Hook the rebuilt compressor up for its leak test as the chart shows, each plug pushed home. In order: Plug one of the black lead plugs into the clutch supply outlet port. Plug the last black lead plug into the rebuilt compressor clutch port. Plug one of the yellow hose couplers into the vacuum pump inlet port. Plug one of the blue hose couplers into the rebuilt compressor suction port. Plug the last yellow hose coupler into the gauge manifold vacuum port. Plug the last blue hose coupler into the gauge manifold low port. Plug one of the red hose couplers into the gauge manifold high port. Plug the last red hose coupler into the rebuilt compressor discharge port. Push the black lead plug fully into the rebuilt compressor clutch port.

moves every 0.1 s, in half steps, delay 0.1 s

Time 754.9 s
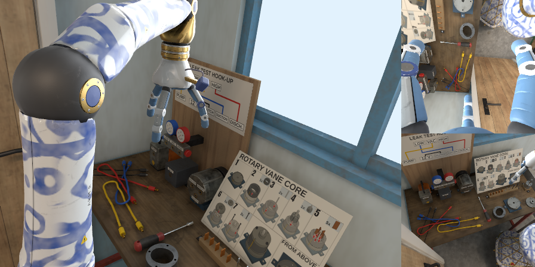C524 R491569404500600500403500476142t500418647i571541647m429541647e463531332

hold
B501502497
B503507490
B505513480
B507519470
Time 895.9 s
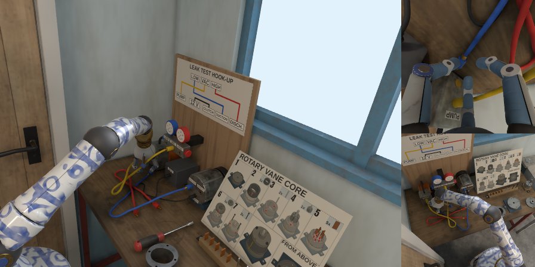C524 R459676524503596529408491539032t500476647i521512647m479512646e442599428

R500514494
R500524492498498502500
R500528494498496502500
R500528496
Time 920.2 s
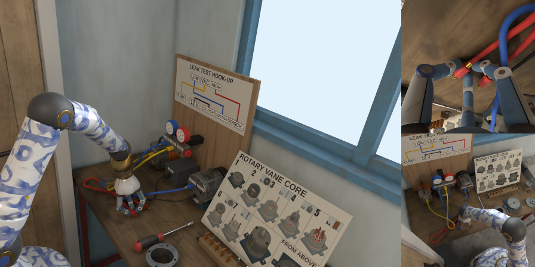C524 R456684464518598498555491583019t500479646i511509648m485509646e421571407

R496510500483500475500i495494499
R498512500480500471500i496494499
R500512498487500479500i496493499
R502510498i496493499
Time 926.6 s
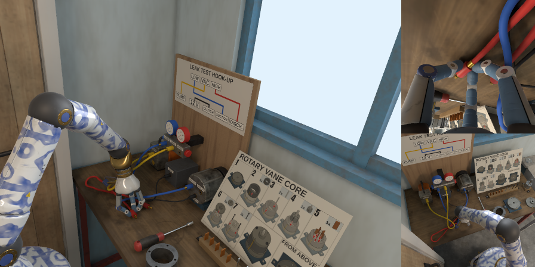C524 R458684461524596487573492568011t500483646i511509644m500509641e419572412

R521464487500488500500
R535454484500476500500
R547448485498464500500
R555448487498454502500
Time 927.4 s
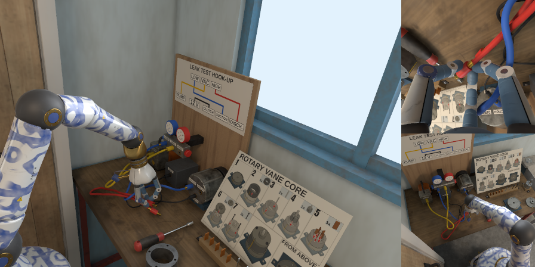C524 R474666457526596497534494594011t500482646i511509644m500509641e420567399

R534454532498446500500
R524456539498444500500
R517456543498444500500
R513458547498444500500
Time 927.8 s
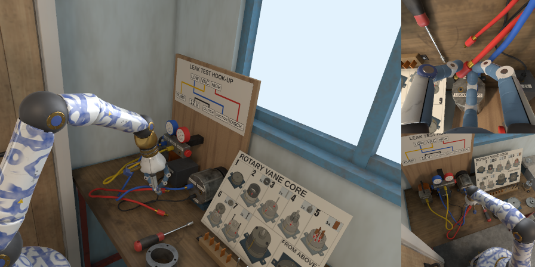C524 R481656464525597506492496600011t500483646i511509644m500509641e423567397

R509460552498444500500
R505460554498444498500
R499462558500444498500
R488468565500448498500
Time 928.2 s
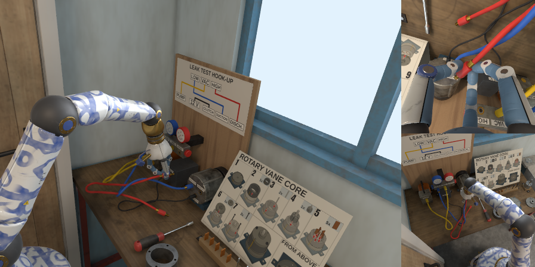C524 R483648475521597513452499588011t500483646i511509644m500509641e428570400

R480478567500452498500
R491488561500462500500
R511496549500474500500
R522500535500488500500
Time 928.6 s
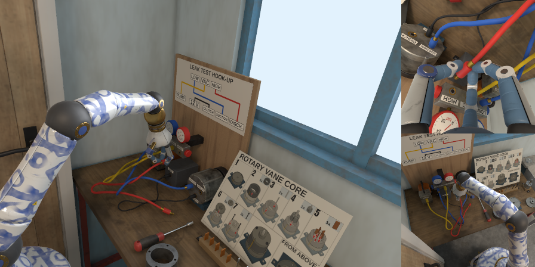C524 R481643489516597519424500565011t500483645i511509644m500509641e433575406

R519500523
R511500511
R504500504
hold
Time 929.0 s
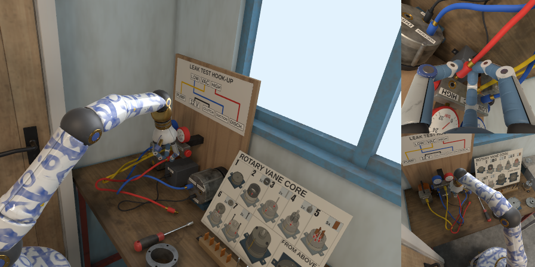C524 R484643494515597519421500561011t500483645i511509644m500509641e437580411

hold
hold
R500498502
R502498506500502500500
R505498510500504502500
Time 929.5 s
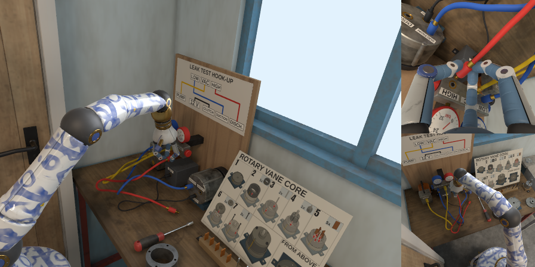C524 R484643495515597520421500561011t500483645i511509644m500509641e437580411

R503498512498506502500
R503496512
R503498512498504500500
R505498510500506502500
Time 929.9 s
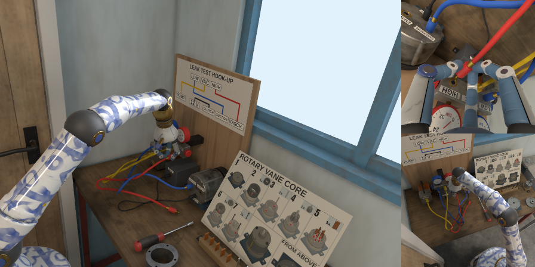C524 R485642497515597519423500564011t500483645i511509644m500509641e438582414

R505498510500506502500
R505498510
R507498510
R508498508
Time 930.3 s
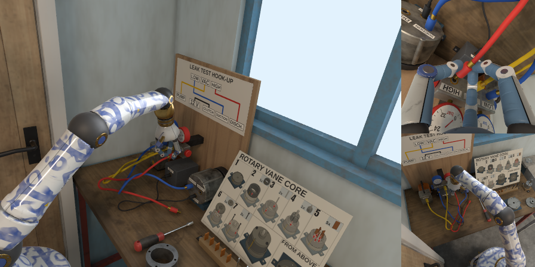C524 R486642499515597518425499566011t500483645i511509644m500509641e439585417

R508500508
R508500508
R508500506
hold
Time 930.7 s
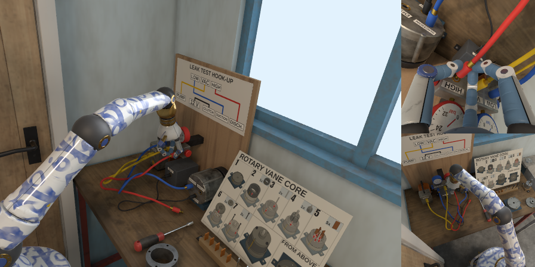C524 R488642501515597518425499566011t500483645i511509644m500510641e440588419

R502498502
hold
hold
R502498502506500492500
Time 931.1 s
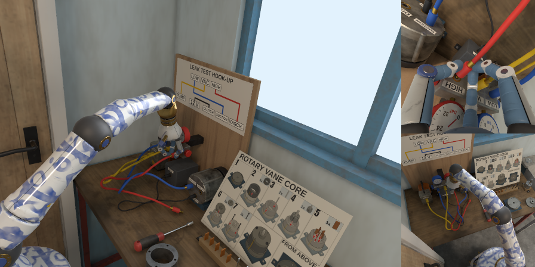C524 R488642501515597518425499566012t500483645i511509644m500510641e440588419

R502496502513500485500
R502494502517500481500e484460461
R504494504515500483500
R510492507506500494500
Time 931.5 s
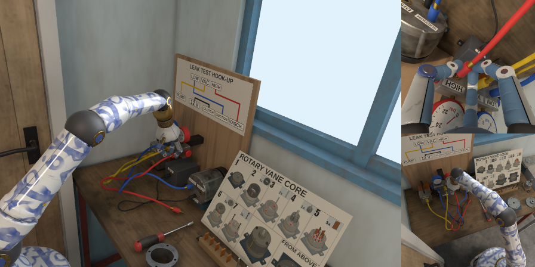C524 R488642501523594524425501566012t500483646i511509644m501510640e437582414

R515494511496500504500
R519496515496500504500
R521496517
R519496515
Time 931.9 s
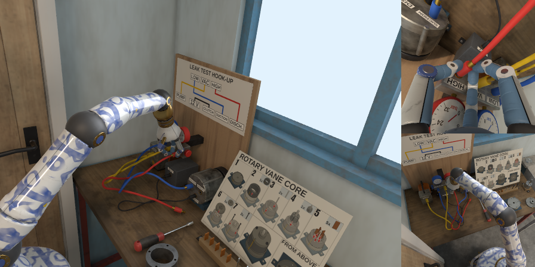C524 R489642502523594524425501566012t500482646i512509644m501510640e438584415

hold
R506500504
R502500500
R498500498
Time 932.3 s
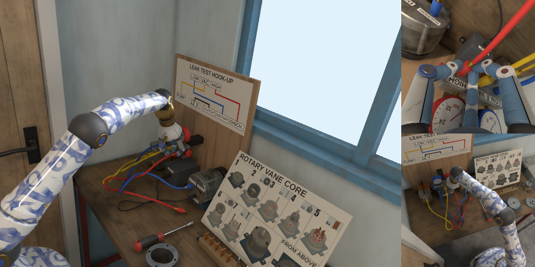C524 R490641503523594524425501567012t500483646i512509644m501510640e439585416

R498498498
R498498498
hold
hold
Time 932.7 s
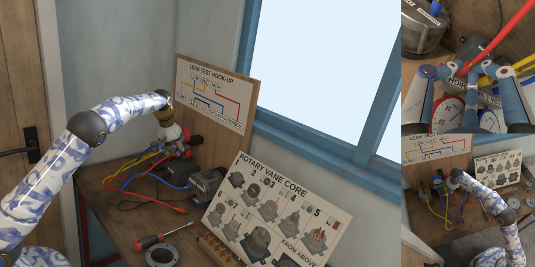C524 R490641503524594525425501566011t500482646i511509644m501510641e438584415

R498500498t500529483i470481475m519483480
Rt500516492i484489489m506492493
R498498498t500500499i503499500m488503503
Rt500494501i510503502m481507506
Rt500493501i512503503m482507506
Rt500494501i511503503m483505506
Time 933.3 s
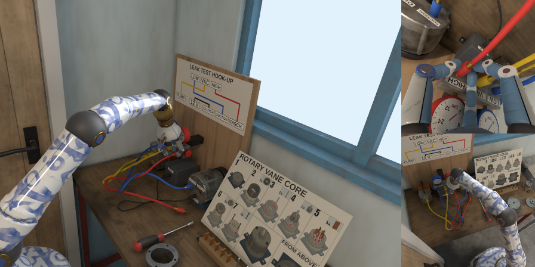C524 R490641502524594525425501566017t500480646i513510645m494511642e438583415

Rt500498500i504502501m483503504
Ri500500499m482503504
R500496500t500501500m481502504
R496488498i499500500m479502504
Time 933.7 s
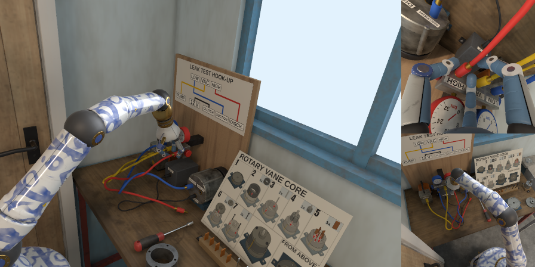C524 R489641502524594525425502566030t500475647i522512646m488514645e438583414

R487476491m480500503
R479464481m481499502
R480458461498514504500m486497501
R486462439494532508500m505498499
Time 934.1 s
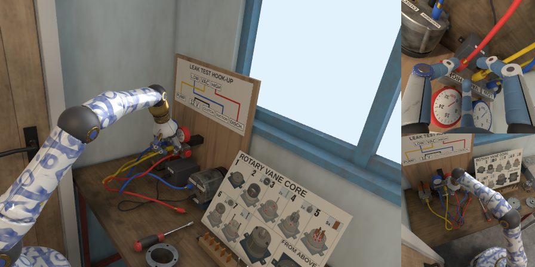C524 R486636499524594525426501567040t500476647i522513647m467514648e435579411

R500478424493548512500m512499499
R513498419493558516500m512499499
R519516421495564518500
R522530423495568518500
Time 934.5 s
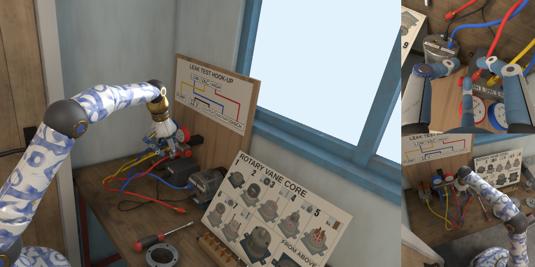C524 R486632482522597513455498589034t500475647i522513647m477512647e431574405

R518546431497566518500
R515560441501564516500
R509568451501554514500
R504566466501536510500
